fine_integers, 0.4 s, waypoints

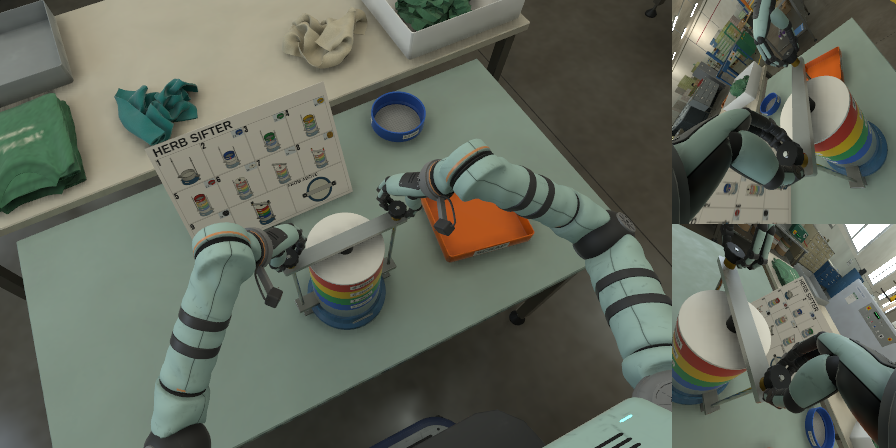R 538 -105 311, 0 0 -100, 82 57 0, 26, tips 13 20 104, 17 60 105, 3 58 104. L 537 113 311, 0 1 -100, -51 86 1, 26, tips 12 -20 104, 18 -59 105, 4 -59 104. Base. Camera 195 158 1062, 43 -17 -89, -43 -90 -3
53781,-10494,31115,-14577,-27817,75,2601,1296,2044,10434,1743,5982,10489,293,5827,10415,53679,11254,31070,-8251,30293,148,2625,1203,-2025,10414,1799,-5946,10474,374,-5874,10423,0,0,0

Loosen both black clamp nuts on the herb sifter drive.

53830,-10477,31136,-1280,-31371,64,1106,1545,4844,9398,1681,4146,9932,349,5105,10163,53746,11180,31092,-20276,24056,86,1161,1543,-4872,9329,1689,-4308,9947,414,-5231,10186,-1,0,4
